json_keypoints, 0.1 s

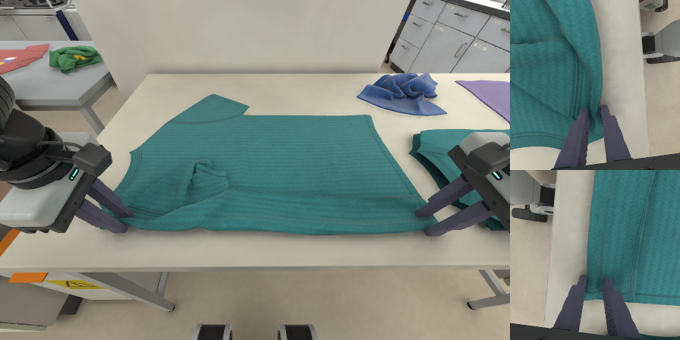R 322 -328 836, 7 0 -100, 100 0 7, 26. L 324 254 836, 9 0 -100, -100 -2 -9, 19. Base. Head 0 49. Camera 148 0 1179, 66 0 -75, 0 -100 0
{"right": {"points": [313.2, -328.4, 956.1, 298.8, -327.8, 834.8, 344.3, -327.8, 838.0]}, "left": {"points": [312.9, 254.0, 955.5, 304.4, 253.5, 834.2, 343.0, 254.3, 837.7]}, "base": [0.0, 0.0, 0.000], "head": [0.001, 0.850]}

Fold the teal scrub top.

{"right": {"points": [316.5, -328.5, 955.1, 306.9, -327.8, 834.2, 342.4, -327.9, 836.6]}, "left": {"points": [316.1, 253.9, 954.5, 309.9, 253.6, 833.5, 343.5, 254.2, 836.5]}}
